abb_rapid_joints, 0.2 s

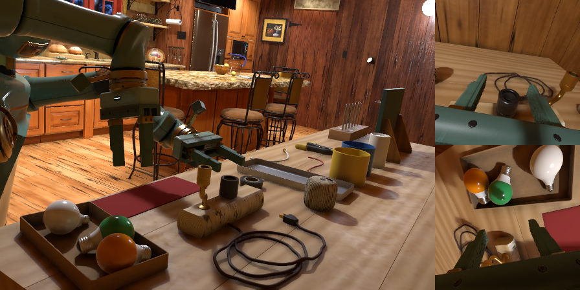R joints 34 134 7 125 156 -104 36, 403 -391 144, 6 -25 -97, -45 86 -25, 67. L joints 129 -18 -115 64 151 15 141, 620 -324 116, 41 -90 -13, -91 -41 -4, 66. Torso joints 119. Camera 267 -1060 345, 39 89 -23, 92 -38 11
T_ROB_R: MoveAbsJ [33.7,134.1,7.3,125.0,155.9,-103.9,35.9], vmax, fine, tool0;
T_ROB_R: g_MoveTo 67.2;
T_ROB_L: MoveAbsJ [128.6,-17.7,-115.1,63.7,150.5,14.6,141.5], vmax, fine, tool0;
T_ROB_L: g_MoveTo 65.9;
Set_torso [119.0];

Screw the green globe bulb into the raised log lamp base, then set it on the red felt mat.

T_ROB_R: MoveAbsJ [25.2,136.4,8.3,124.4,156.7,-108.8,42.4], vmax, fine, tool0;
T_ROB_L: MoveAbsJ [127.8,-15.3,-114.4,66.9,149.7,12.4,141.9], vmax, fine, tool0;
